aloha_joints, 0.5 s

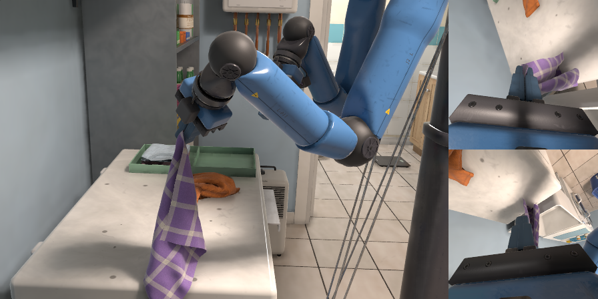R joints -44 4 136 5 -106 -6, 371 87 278, 35 44 -83, -79 62 0, 0. L joints 31 19 109 49 -114 43, 534 309 276, 39 -56 -73, -58 46 -67, 6. Torso joints 787. Base. Camera 435 1150 502, 3 -96 -29, -100 -4 2
[0.538, 0.337, 1.905, 0.849, -1.997, 0.757, 0.06, -0.763, 0.074, 2.375, 0.083, -1.857, -0.097, 0.00, 0.787, 0.000, 0.000, 0.000]

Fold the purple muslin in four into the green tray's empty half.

[0.538, 0.337, 1.905, 0.849, -1.997, 0.757, 0.00, -0.694, 0.060, 2.148, 0.199, -1.556, -0.242, 0.41, 0.787, 0.000, 0.000, 0.000]
